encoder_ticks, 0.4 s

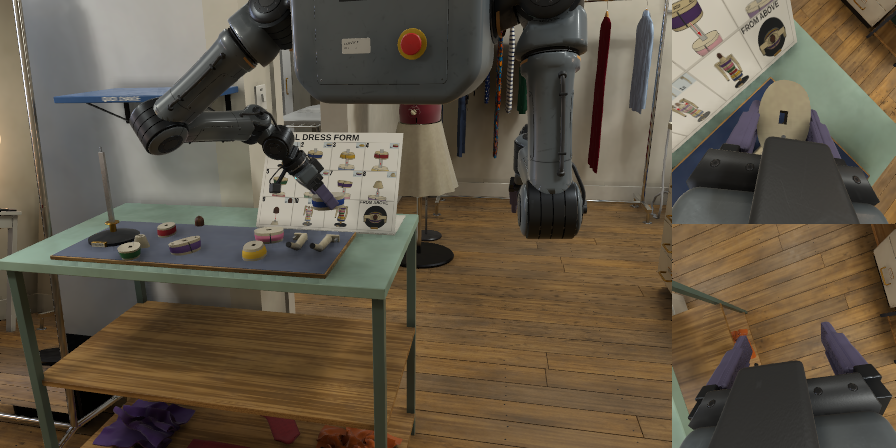R joints -17 6 -10 121 14 -74 -2, 429 -220 923, 50 0 -87, 0 -100 0, 94. L joints -31 47 11 120 -55 -19 40, 345 302 923, 41 -43 -80, -72 -69 1, 59. Torso joints 537. Base. Camera -1026 -330 1327, 87 39 -30, 40 -92 -4
1859,2112,1932,3427,2203,1203,2024,94,1700,2588,2168,3415,1422,1835,2502,59,537,0,0,2048

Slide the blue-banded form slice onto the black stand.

1861,2111,1933,3426,2202,1203,2024,94,1703,2588,2166,3415,1422,1834,2502,49,537,-38,-6,2168
